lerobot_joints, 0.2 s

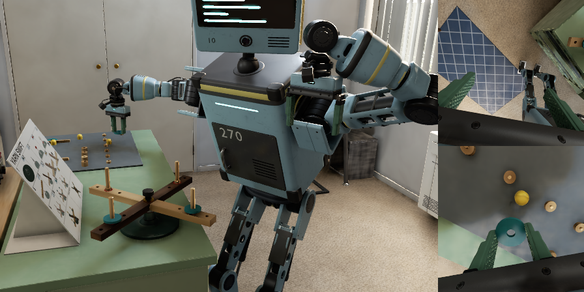R joints 127 132 -97 77 -101 91 -67, 10 -790 67, 0 -1 -100, 21 -98 1, 43. L joints 166 71 -101 119 -55 115 -126, 320 351 368, 0 -1 -100, 0 -100 1, 110. Torso joints 441. Base. Camera 1241 805 643, -74 -59 -31, -63 78 1
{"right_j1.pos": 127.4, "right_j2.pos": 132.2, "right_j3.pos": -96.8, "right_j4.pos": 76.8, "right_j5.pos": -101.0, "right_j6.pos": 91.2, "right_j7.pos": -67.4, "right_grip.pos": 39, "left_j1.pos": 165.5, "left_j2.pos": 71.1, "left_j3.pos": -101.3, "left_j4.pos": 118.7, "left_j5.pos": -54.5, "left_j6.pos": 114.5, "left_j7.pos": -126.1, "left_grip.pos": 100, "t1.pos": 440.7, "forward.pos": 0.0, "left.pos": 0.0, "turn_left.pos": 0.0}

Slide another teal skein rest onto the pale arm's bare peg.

{"right_j1.pos": 127.4, "right_j2.pos": 134.7, "right_j3.pos": -95.9, "right_j4.pos": 89.8, "right_j5.pos": -100.2, "right_j6.pos": 93.9, "right_j7.pos": -57.2, "right_grip.pos": 30, "left_j1.pos": 166.1, "left_j2.pos": 70.9, "left_j3.pos": -101.0, "left_j4.pos": 118.3, "left_j5.pos": -54.1, "left_j6.pos": 114.9, "left_j7.pos": -126.0, "left_grip.pos": 100, "t1.pos": 438.2, "forward.pos": 0.0, "left.pos": 0.0, "turn_left.pos": 0.0}
